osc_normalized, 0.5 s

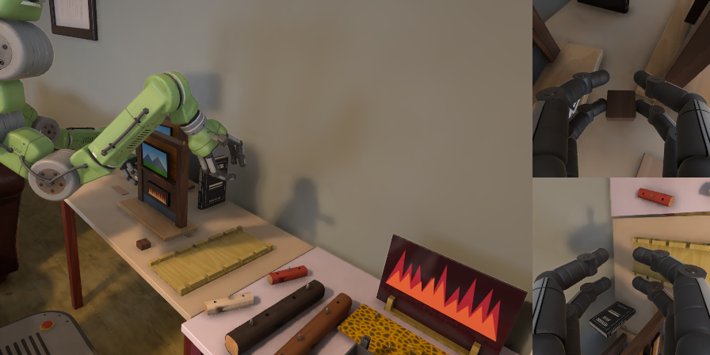R 469 -439 337, 66 -14 -73, -74 -1 -67, 24, tips 18 -20 146, 18 20 147, -18 20 147, -18 -20 147. L 581 209 62, 35 -74 -58, -90 -43 0, 24, tips 19 20 147, 18 -20 147, -18 -23 147, -18 23 147. Base. Camera -99 -1047 627, 71 61 -35, 68 -72 11

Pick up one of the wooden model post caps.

[0.000, 0.000, 0.000, 0.000, 0.000, 0.000, 0.62, 0.000, 0.000, 0.000, 0.000, 0.000, 0.000, 0.000, 0.000, 0.000, 0.000, 0.000, 0.000, 0.000, 0.002, 0.035, 0.000, 0.000, 0.000, 0.61, 0.000, 0.000, 0.000, 0.000, 0.000, 0.000, 0.000, 0.018, -0.012, 0.000, -0.018, -0.012, 0.000, 0.000, 0.000]
